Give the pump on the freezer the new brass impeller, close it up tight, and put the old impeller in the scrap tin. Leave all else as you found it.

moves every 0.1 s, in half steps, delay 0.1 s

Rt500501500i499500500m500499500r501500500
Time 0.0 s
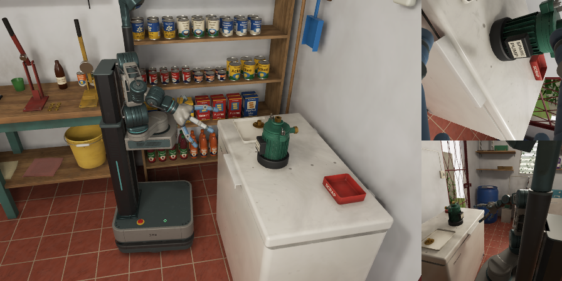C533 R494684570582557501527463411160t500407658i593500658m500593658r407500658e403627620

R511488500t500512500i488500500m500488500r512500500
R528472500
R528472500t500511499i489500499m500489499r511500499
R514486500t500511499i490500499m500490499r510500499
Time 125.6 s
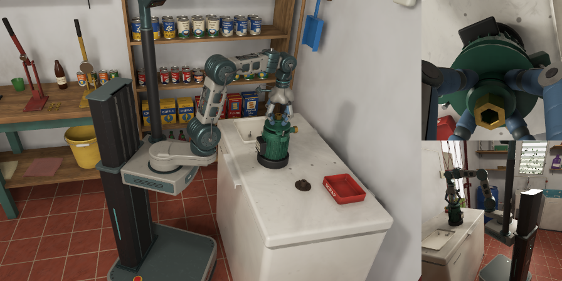C533 R576673569501600497581501559046t500467656i533500657m500532656r467500657e509606542

R499502501492502497500i458499476m502460477r543499472
R499502501492502497500i458499476m502460477r543499472
R499502501492500497500i458499476m502460477r543499472
R499502499493500499500i458499476m502460477r543499472
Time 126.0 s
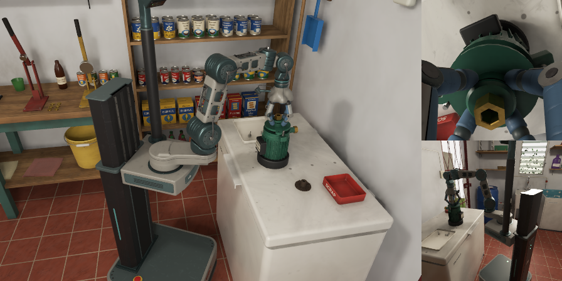C533 R576674569503600491581503558046t500467656i533500657m500532656r467500657e510606547

R499502499493500499500i458499476m502460477r543499472
R499504499i458499476m502460477r543499472
R499504499496500499500i458499476m502460477r543499472
R499502499499498499500i458499476m502460477r543499472
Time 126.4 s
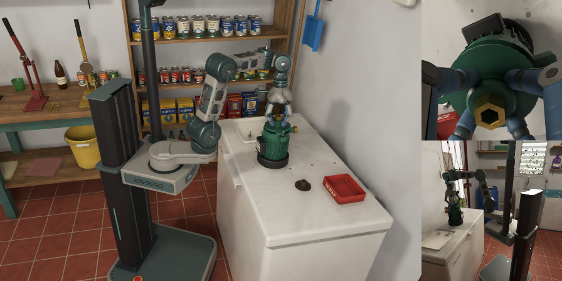C533 R576675569504599487581504558046t500467656i533500657m500532656r467500657e510606549

R499502499i458499476m502460477r543499472
R500502497i458499476m502460477r543499472
R500502497i458499476m502460477r543499472
R499502499499500501500i458499476m502460477r543499471
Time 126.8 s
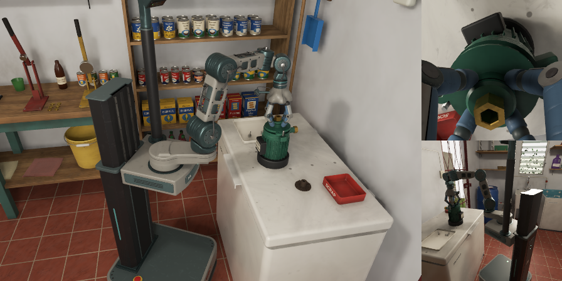C533 R576676569504599488581504559046t500467656i533500657m500532656r467500657e510606549

R499502499i458499476m502460477r543499471
R499504499i458499476m502460477r543499471
R499504499i458499476m502460477r543499471
R499504499i458499476m502460477r543499471
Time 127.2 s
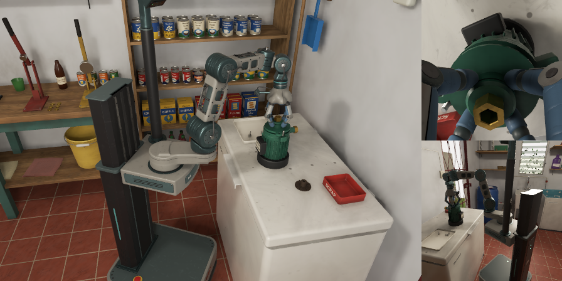C533 R575676569503599488581504559046t500467656i533500657m500532656r467500657e510606549

R499504499499500499500i458499476m502461477r543499471
Ri458498476m502461477r543499471
R500504500499498499500i458498476m502461477r543499471
R500502500i458498476m502460477r543499471
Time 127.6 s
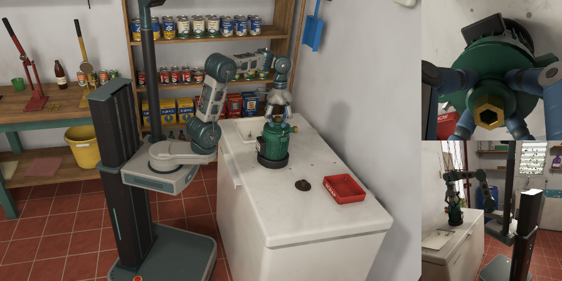C533 R576676569504599489581504559046t500467656i533500657m500532656r467500657e509606547

R500496500500500500500i458498476m502461477r543499471
Ri458498476m502460477r543499471
Ri458498476m502460477r543498471
Ri458498476m502460477r543498471
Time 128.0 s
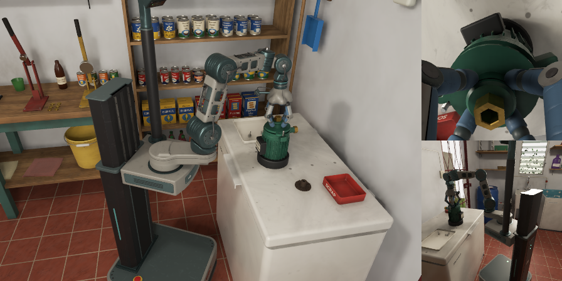C533 R576676569504599489581503559046t500467656i533500657m500532656r467500657e509606547

Ri458498476m502461477r543498471
Ri458498476m502461477r543498471
R499504499i458498476m502461477r543498471
R497506500i458498476m502461477r543498471
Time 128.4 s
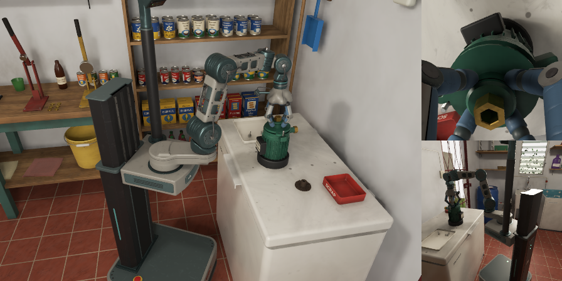C533 R576676569504599489581503559046t500467656i533500657m500532656r467500657e509606547

Ri458498476m502461477r543498471
Ri458498476m502461477r543498471
Ri458498477m502461478r543498472
Ri458498477m502461478r543498472
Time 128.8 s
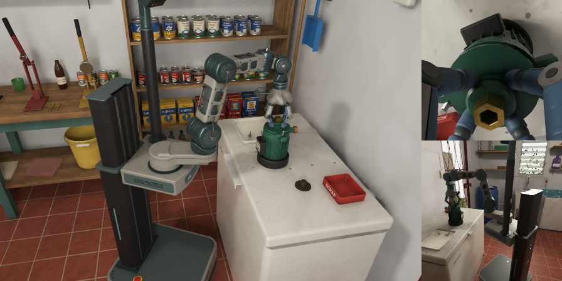C533 R575676569504599490581503559046t500467656i533500657m500532656r467500657e509606547

R500500500i458498477m502461478r543498472
R501494501499502501500i458498476m502461477r543498471
R501486501501502501500i458498477m502461478r543498472
R500476503503500503500i458498476m503461478r543498472
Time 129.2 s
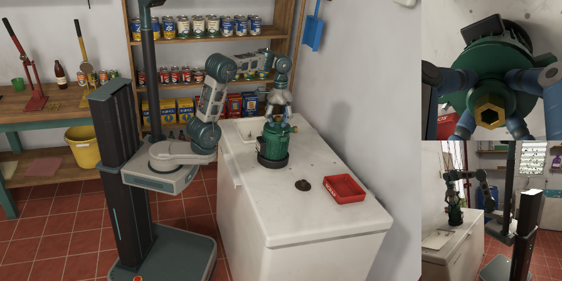C533 R576675569502599490581504559046t500467656i533500657m500532656r467500657e510606547

R500470500503500503500i458498476m503461478r543498472
R501470499i458498476m503461478r543498472
R500476500501496501500i457498476m503461478r543498472
R496486501500484500500i457498476m503461478r543498472
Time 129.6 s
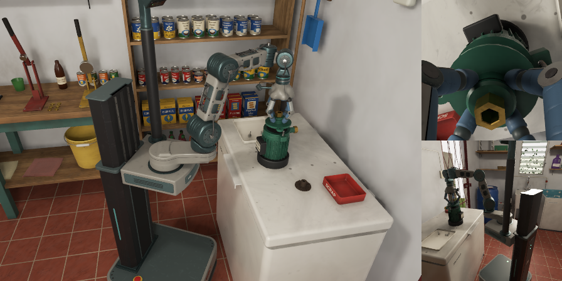C533 R576669569501600492580504560046t500467656i533500658m500532656r467500657e512607552

R496496499499474501500i457498476m503461478r543498472
R497500497499470501500i457498475m503461478r543498472
R499502501500472500500i457498475m503461478r543498472
R499502499499480499500i457498475m503461478r543498472
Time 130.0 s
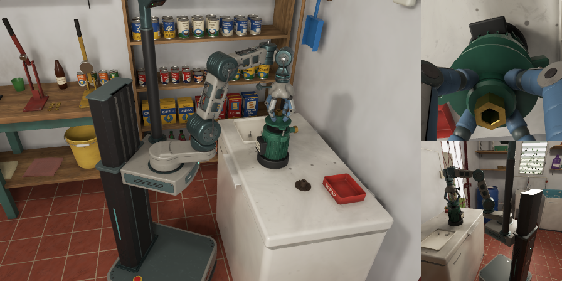C533 R576669569502600492566505575046t500467656i533500658m500532656r467500657e510606552

R497500497500488500500i457498475m503461478r543498472
Ri457498475m503461478r543498472
Ri457498475m503461478r543498472
Ri457498475m503461478r543498472
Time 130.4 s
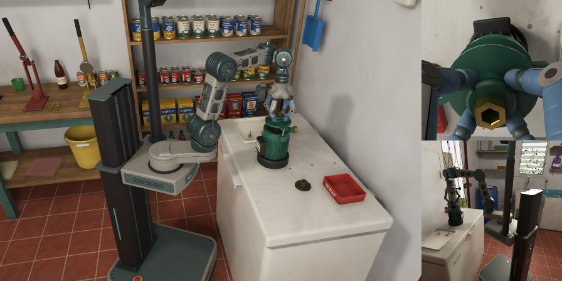C533 R576669569502600492562505578046t500467656i533500658m500532656r467500657e510606551

Ri457498475m503461478r543498472
Ri457498475m503461478r543498472
Ri457498475m503461478r543498472
R499498499i457498475m503461478r543498472
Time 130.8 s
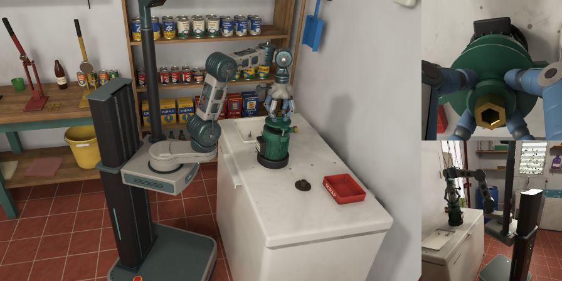C533 R576669569502600492562505578046t500467656i533500658m500532656r467500657e510606551

Ri457498475m503461478r543498472
Ri457498475m503461478r543498472
Ri457498475m503461478r543498472
Ri457498475m503461478r543498472
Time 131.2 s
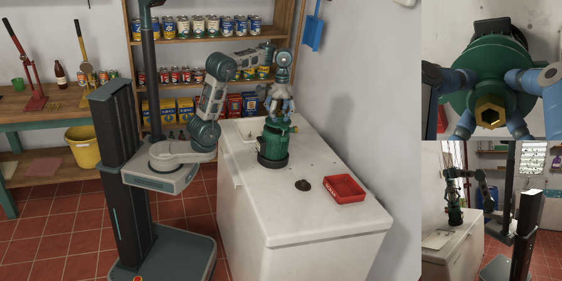C533 R576669569502600492562505578046t500467656i533500658m500532656r467500657e510606551

Ri457498475m503461478r543498472
R500500500504500501500i457498474m503461478r543498472
R500502500507500504500i457498474m503461478r543498472
R497502494507500504500i457498474m503461478r543498472
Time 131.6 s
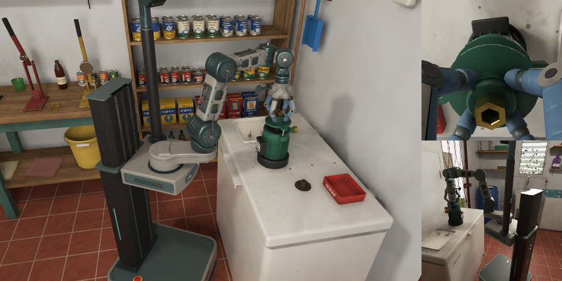C533 R576670569501600494562504578046t500467656i533500658m500532656r467500657e510606547

R497504497i457498474m503461478r543498472
R497506500i457498474m503461478r543498472
R500508500i457498474m503461478r543498472
R500510500i457498474m503461478r542498472
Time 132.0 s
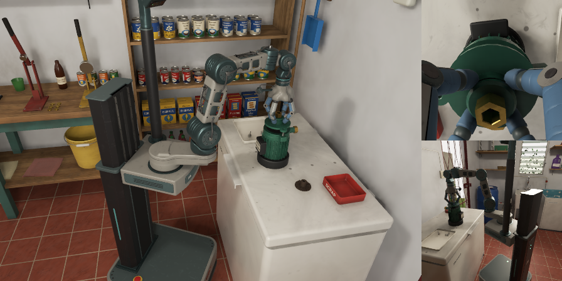C533 R576672569500600496562503578046t500467656i533500658m500532656r468500657e510606544

R500508500i457498474m503461478r542498472
R500508500i457498474m503461478r542498472
R500508500i456498474m503461478r542498472
R500508500i456498474m503461478r542498472
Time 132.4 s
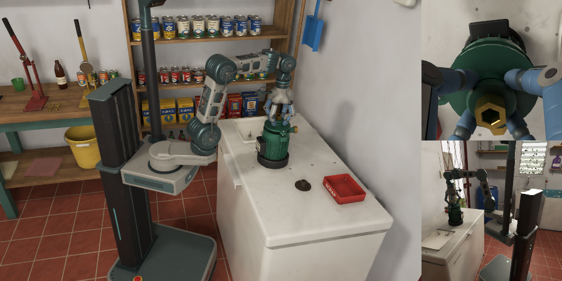C533 R576675569500600496562503579046t500467656i533500658m500532656r467500656e510606543

R500508500i456498474m503461478r542498472
R500508500i456498474m503461478r542498472
R500508500i456498474m503461478r542498472e503502492
R500506500i456498473m503461478r542498472
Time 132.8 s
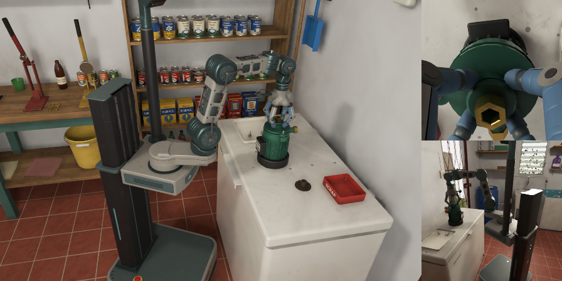C533 R576677569500600496562503578046t500467656i533500658m500532656r467500656e510606542

Ri456498473m503461478r542498472
Ri456498473m503461478r542498472
Ri456498474m503461479r542498473
R500496500i456498474m503461479r542498473
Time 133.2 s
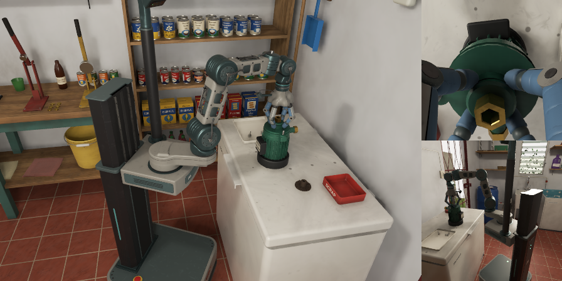C533 R576677569500600496562503578046t500467656i533500658m500532656r467500656e510606542

Ri456498473m503461478r542498472
Ri456498473m503461478r542498472
Ri456498473m503461478r542498472
Ri456498473m503461478r542498472
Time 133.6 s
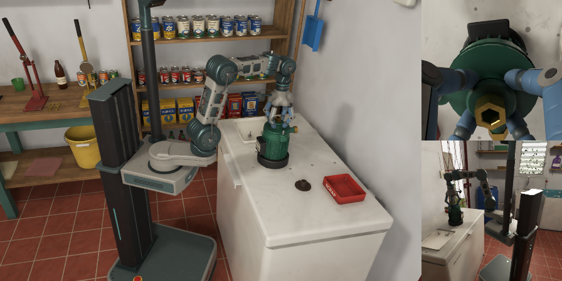C533 R576677569500600496562503578046t500467656i533500658m500532657r467500656e510606542

Ri456498473m503461478r542498472
R500500500t500515494i474499488m502477490r526499488
Rt500501499i497500499m500498499r503500499
R499496501t500498500i502500500m500502500r498500500
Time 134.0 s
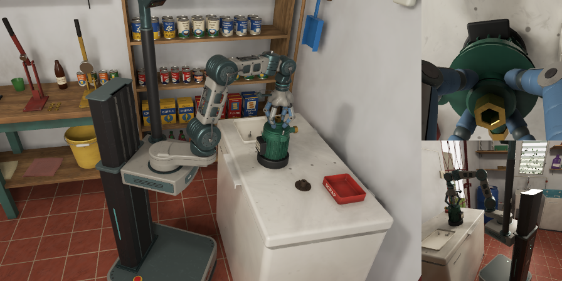C533 R576677569500600496562503579048t500466656i533500658m500533657r466500657e510606542

R500492500t500497500i504500500m500504500r496500500
R500486500t500496500i504500500m500504500r496500500
R499480499
R497474500t500499500i505500500m500503500
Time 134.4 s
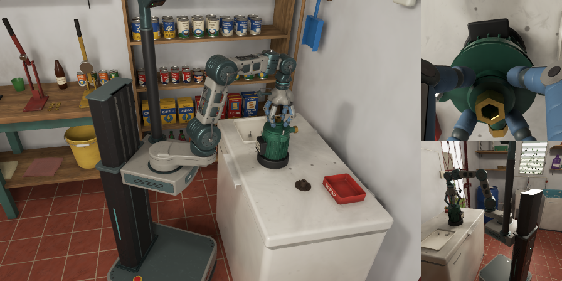C533 R576674569500600496562503578057t500461656i538500658m500537657r462500657e510606542

R499466501t500499500m500503500r498500500
R497462506499496499500t500499501
R493464515500492497500t500498501i501500499r498500500
R484472530501486493500m500501501
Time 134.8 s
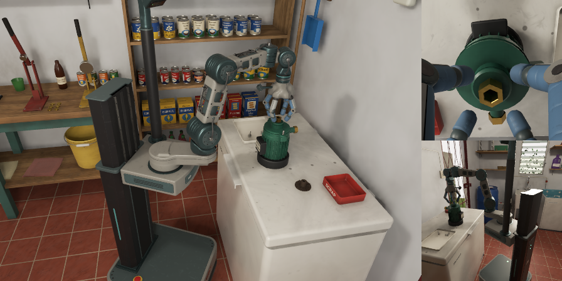C533 R575666571501600497560502580061t500460657i541500658m500540657r460500657e509606546

R477486542502480487500
R473502549503476483500e454488478
R471516553504474479500e451490470
R471524556507472479500e454492467
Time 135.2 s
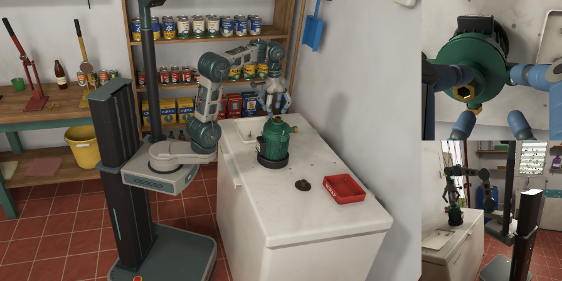C533 R570666581514599500546494589062t500459657i541500657m500541658r459500657e500604543

R471530553510470479500
R473538552512470480500
R471546553512470483500
R472556555510466487500
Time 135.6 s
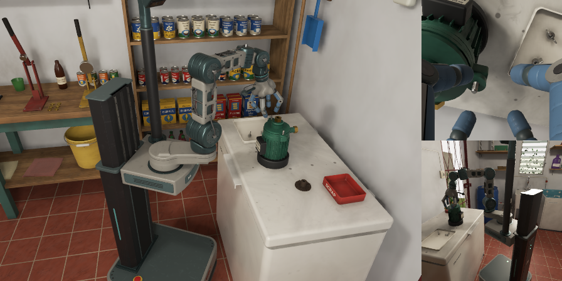C533 R564674592527596511523482596062t500459657i541500657m500541658r459500657e494603538

R474566551507464493500
R477570548504464499500
R478570546500462503500
R478568544496462504500
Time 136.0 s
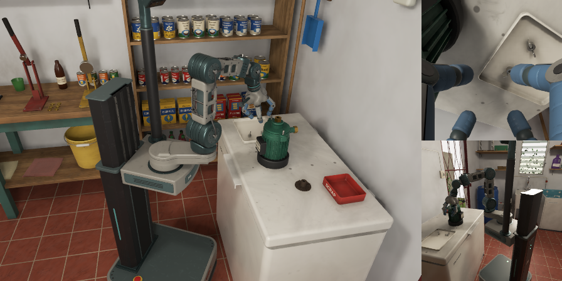C533 R559688603525595520497480598062t500459657i541500657m500541658r459500657e496603540

R480566542493464504500
R481564541490466504500
R483562542489466506500
R483560542489468506500
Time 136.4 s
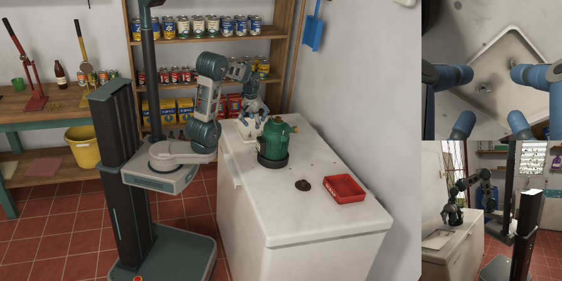C533 R555702612516597519472486595062t500459657i541500657m500541658r459500657e503605551

R483556537487470504500
R486546531491474503500
R490532521496482501500
R494518511497490500500
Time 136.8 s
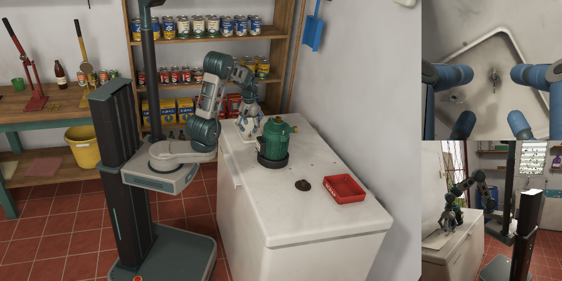C533 R552712619510598514455492589062t500459657i541500657m500541658r459500657e508608561

R496508504
R499502501500498500500
hold
hold
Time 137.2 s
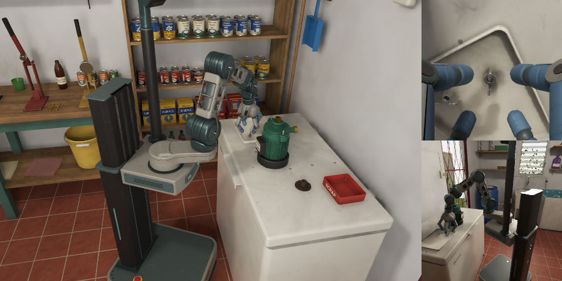C533 R551713620510598514452492588062t500459657i541500657m500541658r459500657e509609562

hold
hold
R500498500
R501498501
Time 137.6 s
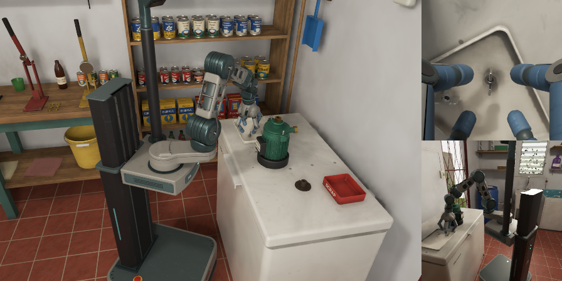C533 R551713620510598514453492588062t500459657i541500657m500541658r459500657e509609562

hold
hold
hold
R501516501496504504500t500505500i496500500m500494499r504500500
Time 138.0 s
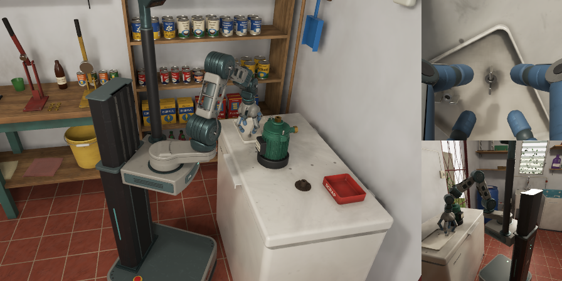C533 R551713620510598514453492588062t500459657i541500657m500541658r459500657e509609562

R504532504490508507500
R507538507487508510500t500505500i496500500m500494500
R507536507486510511500t500505500i496500500m500496500r504500500
R506530506487508510500t500505500i496500500m500496500r504500500
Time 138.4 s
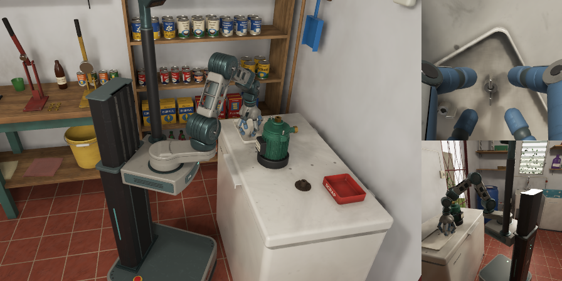C533 R552720621504600505458497591050t500465657i537500657m500534657r464500657e514613571

R506526506490506507500t500505500i496500500m500495500
R503518503494504503500t500505500i496500500r504500500
R500510500t500505500i496500500m500496500r504500500
R499504499t500505500i496500500m500495500
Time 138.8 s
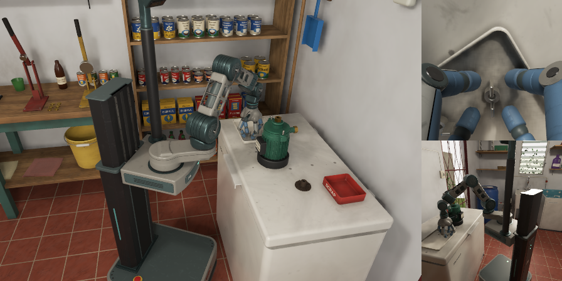C533 R553724621501600500462500592039t500472657i532500657m500530657r468500657e517616576

Rt500505500i496500500r504500500
R500500500t500505500i496500500m500495500r504500500
Rt500505500i496500500m500495500
Rt500505500i496500500r504500500
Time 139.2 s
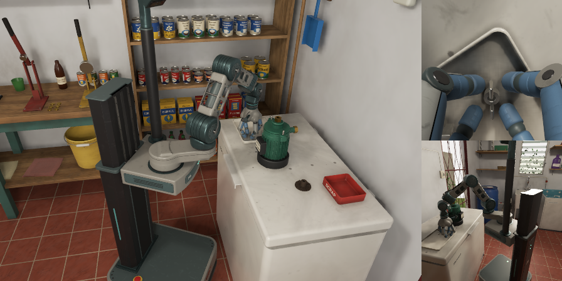C533 R553725621501600500461500592027t500478657i528500657m500524657r472500657e517616576

Rt500505500i496500500m500495500r504500500
Rt500505500i496500500m500495500
Rt500505500i496500500r504500500
Rt500505500i496500500m500495500r504500500
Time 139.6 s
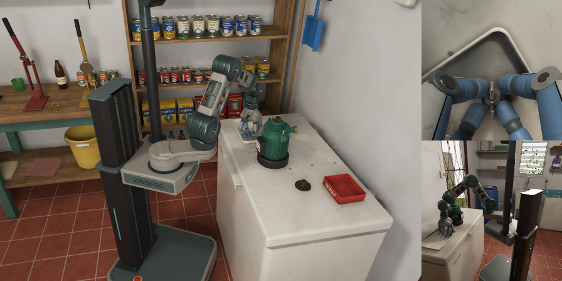C533 R553725621501600500461500592016t500484658i523500657m500519657r476500657e517616576

Rt500500499i496500501m500501500
Rt500499500i496500501m500500499r504500501
Ri495500500m500500499r504500500
Ri494500500r504500500
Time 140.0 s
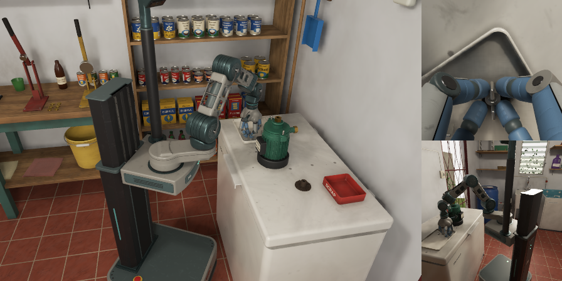C533 R553724621501600500461500592017t500484658i518500658m500520657r481500657e517616576

Ri494500500r505500500
Rt500501499i499500499r501500500
Rt500505498i494500497m500494498r506500497
Rt500509496i488500493m500488495r512500494
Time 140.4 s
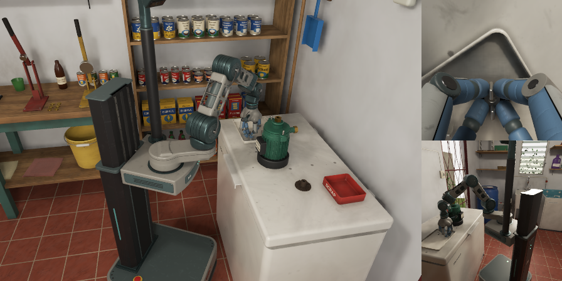C533 R553724621501600500461500592016t500484657i516500658m500519657r482500658e517616576

Rt500510495i484500492m500485493r515500492
hold
Ri486500492m500486492
Rm500485492
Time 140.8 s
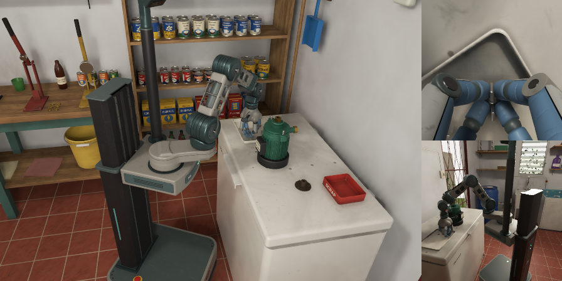C533 R553725621501600500461500592013t500486656i515500657m500518657r484500657e517616576

hold
R500498500
R500490500
R500476500
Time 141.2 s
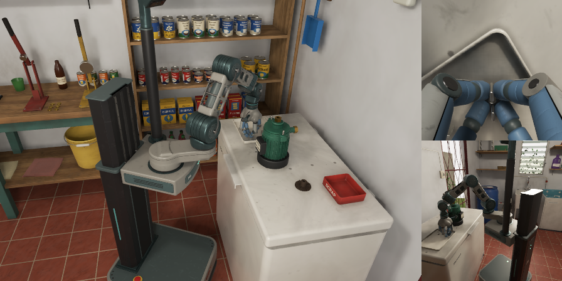C533 R553724621501600500461500592012t500486656i514500657m500518657r484500657e516616575

R501458496501500499500
R504442487504498496500
R509428472511494492500
R512418461519492485500
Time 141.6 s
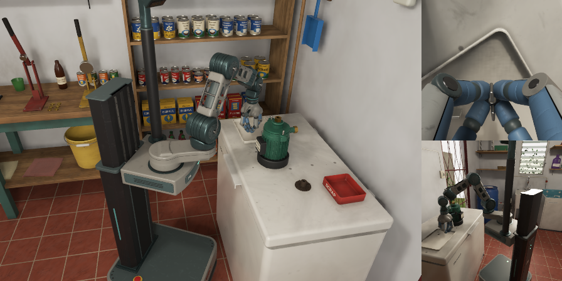C533 R554712619504600504459498591012t500486656i514500657m500518657r484500657e512611567

R513416453521490479500
R513416451521490476500
R515412449516490479500
R516408448510490482500
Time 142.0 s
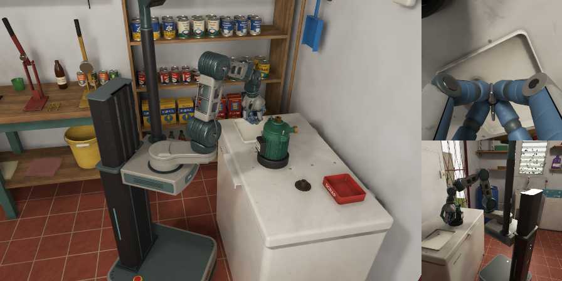C533 R558693609520596520452491587012t500486656i514500657m500518657r484500657e500604545

R519412445503490486500
R523416441496490490500
R526420435492492494500
R526424432490492496500
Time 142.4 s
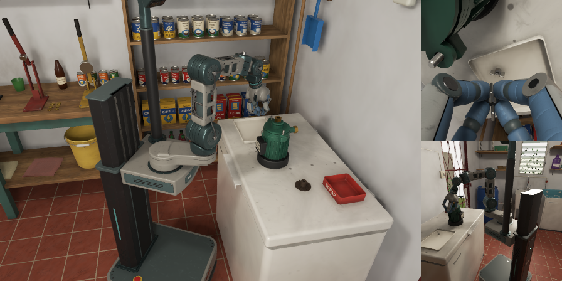C533 R562675596526594521445496584012t500486656i514500657m500518657r484500657e493603533

R529436424490492496500i487501493r514501492
R532448416489492497500
R536464408486490503500i487501493r514501493
R536478408483490511500i487501493r513501493
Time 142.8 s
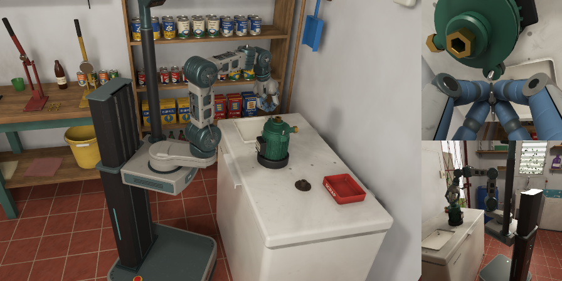C533 R569663578526595515439504579012t500487656i515500657m500518657r484500657e492603529

R536492411481492518500i487501493r513501493
R535500416481492524500i487501493r513501493
R531508425484492524500i487501493m500484492r513501493
R528518437488494522500i487501493r513501493
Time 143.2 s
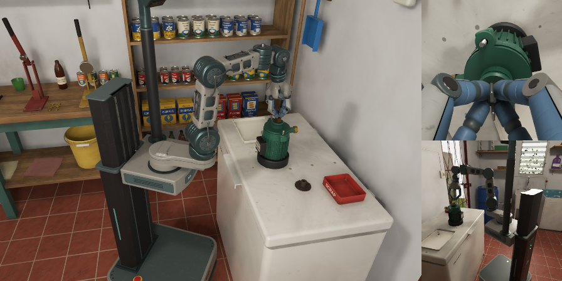C533 R576663560510599504434504575012t500486656i515500657m500518657r484500657e502604531

R519532454493494515500i487502493r513502493
R515542466496496510500i487502493r513502493
R507536482497498506500i487502493r513502493
R504526493i487502493r513502493
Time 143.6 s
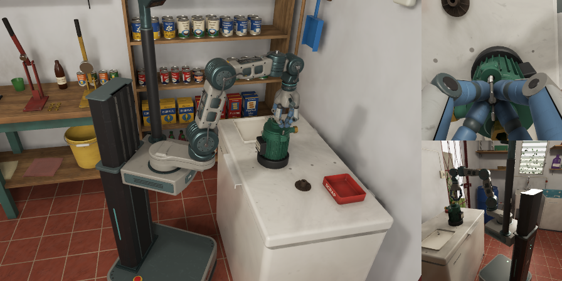C533 R579670552501600501431500572012t500486656i515500657m500518657r484500657e509606531

Ri487502493r513502493
R497504500i487502493r513502493
Ri487502493r513502493
Ri487502493m500484491r513502493
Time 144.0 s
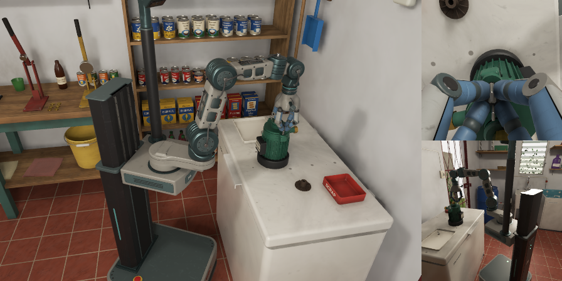C533 R579672552501600500431500572012t500486656i515500657m500518657r484500657e509606530

Ri487502493r513502493
R503502500i487502493r513502493
R503504500i487502493r513502493
R500508500i487502493r513502493
